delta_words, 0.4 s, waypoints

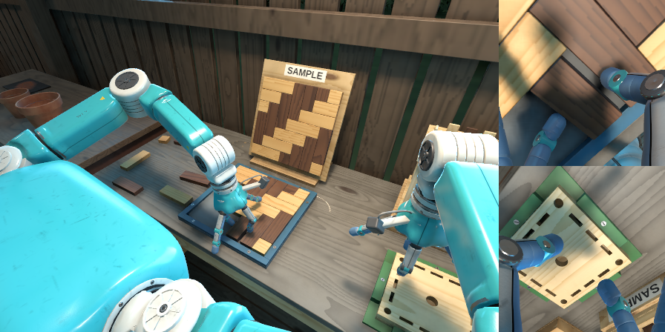R 259 437 300, 0 100 0, 55 0 84, 43, tips 0 -28 123, 93 0 112, 0 28 123, -94 0 110. L -43 555 484, 21 98 -5, 80 -20 -56, 43, tips 0 28 124, 92 0 112, 0 -28 123, -96 0 108. Base. Camera 588, -2 60 80, 100 4 0

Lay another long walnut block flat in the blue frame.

R right 0 close 1t500500500i503500497m500501500r498500498 L right 7 up 1 near 5 tipaway 0 open 1t500499500i504500496m500500500r500500500 B500500500
